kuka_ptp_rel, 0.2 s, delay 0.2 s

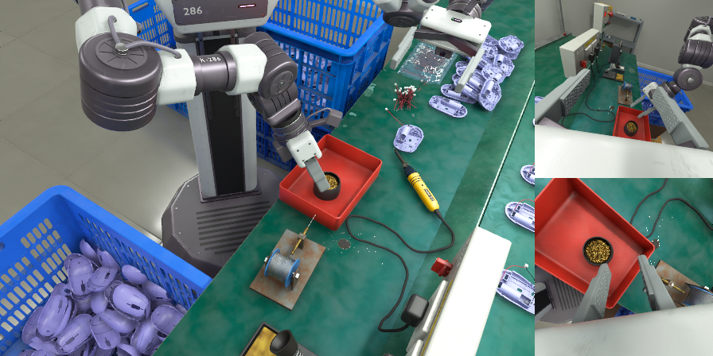R joints 84 -2 -106 113 -59 -35 -79, 386 151 84, 26 41 -88, 95 4 30, 44. L joints -25 43 65 134 -68 27 -110, 366 323 314, 69 -70 -19, -71 -71 2, 104. Torso joints 700. Camera 897 -70 742, -63 14 -77, 20 98 1

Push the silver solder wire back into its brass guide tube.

R: PTP_REL {A1 1.13, A2 0.70, A3 -2.06, A4 -0.92, A5 2.05, A6 0.66, A7 -12.66}
R: GRIP(16.2)
